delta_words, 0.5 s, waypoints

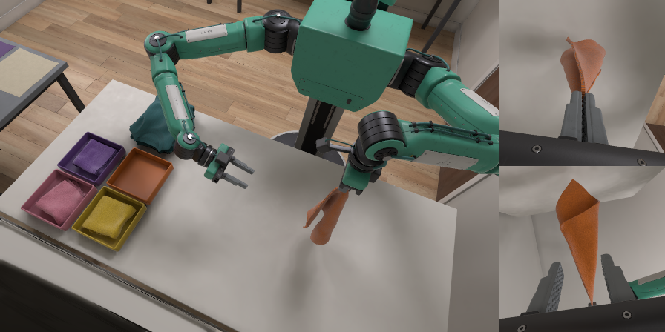R 25 817 430, 88 31 -35, 37 0 93, 44. L 260 647 324, 0 100 0, 40 0 92, 2. Base. Camera 1049, 3 86 50, 100 -4 0

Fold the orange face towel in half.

R right 9 near 2 tipnear 1 tipright 1 L left 18 up 1 away 15 cw 1 open 1 B500500500
